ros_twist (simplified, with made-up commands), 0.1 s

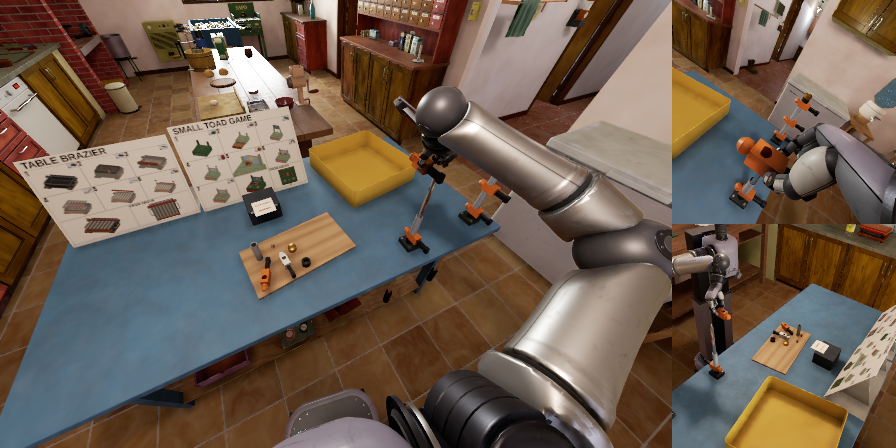R 510 -348 353, 34 6 -94, 16 -99 0, 11, tips 13 22 104, 13 54 105, 5 38 53, -8 36 47. Base. Head -15 49. Camera 126 -22 658, 64 -17 -75, -26 -97 0

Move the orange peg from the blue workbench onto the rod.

twist: {linear: {x: -0.020, y: -0.116, z: -0.007}, angular: {x: 0.00, y: 0.00, z: 0.00}}
gripper: {position: 0.000}
thumb: {thumb_x: 0.000, thumb_y: 0.000, thumb_z: 0.000}
index: {index_x: 0.000, index_y: 0.000, index_z: 0.000}
middle: {middle_x: 0.000, middle_y: 0.000, middle_z: 0.000}
ring: {ring_x: 0.000, ring_y: 0.000, ring_z: 0.000}
cmd_vel: {linear: {x: 0.000, y: 0.000}, angular: {z: 0.00}}
head: {pan: 0.00, tilt: 0.00}
